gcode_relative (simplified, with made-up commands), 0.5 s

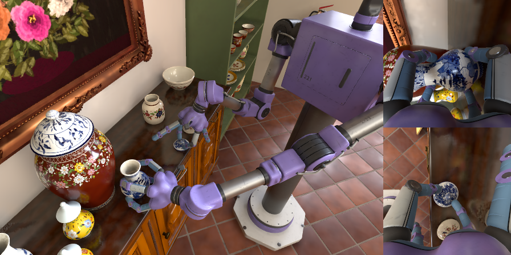R 590 -260 937, 42 -7 -91, -17 -99 0, 42, tips 0 -33 177, 142 0 161, 2 29 175, -141 0 162. L 864 -151 991, 49 -84 -22, -68 -21 -70, 93, tips 0 68 178, 46 0 178, -1 -45 178, -66 0 178. Camera 941 350 1701, -40 -60 -69, -84 55 0

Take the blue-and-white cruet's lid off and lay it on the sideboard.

T1 G91 G1 X-0.3 Y-0.4 Z3.1 A0.0 B0.0 C0.0 S23.9
T1 M100 (thumb) 0.0 4.4 -1.7
T1 M100 (index) -8.7 0.0 7.1
T1 M100 (middle) 0.2 -6.4 -2.7
T1 M100 (ring) 7.1 0.0 6.6
T2 G91 G1 X0.4 Y0.3 Z-0.4 A0.0 B0.0 C0.0 S78.0
